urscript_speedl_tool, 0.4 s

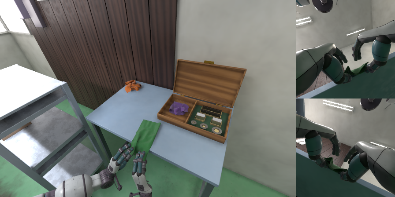R -85 719 407, 18 -26 95, -24 -95 -21, 43, tips 22 26 153, 30 88 154, 6 90 154. L -150 713 442, 76 -27 59, 9 94 32, 49, tips 21 -22 153, 30 -91 154, 6 -93 154. Base. Camera 1554, -5 61 79, 100 8 0

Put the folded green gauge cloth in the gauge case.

speedl(in_tool([0.002, 0.023, -0.012, 0.00, 0.00, 0.00]), a=5) # right
rq_move(148) # right
set_thumb([-0.001, 0.003, 0.000]) # right
set_index([0.000, 0.000, 0.000]) # right
set_middle([0.000, 0.002, 0.001]) # right
speedl(in_tool([-0.001, -0.020, -0.010, 0.00, 0.00, 0.00]), a=5) # left
rq_move(147) # left
set_thumb([0.000, 0.013, 0.001]) # left
set_index([0.000, -0.016, 0.001]) # left
set_middle([0.000, -0.004, 0.003]) # left
set_base([0.000, 0.000, 0.000])
